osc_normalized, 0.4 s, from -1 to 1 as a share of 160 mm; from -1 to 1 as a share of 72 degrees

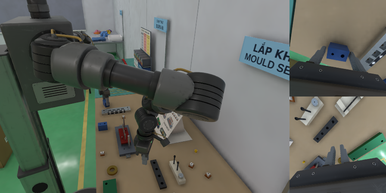R 320 -288 143, 0 0 -100, -67 -74 0, 16. L 343 476 33, 0 0 -100, 7 -100 0, 74. Base. Camera 80 -771 728, 39 80 -46, 90 -44 0

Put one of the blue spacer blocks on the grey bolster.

[0.000, 0.000, 0.000, 0.000, 0.000, 0.000, 0.71, 0.000, -0.001, 0.003, -0.001, -0.006, 0.007, 0.19, 0.000, 0.000, 0.000]
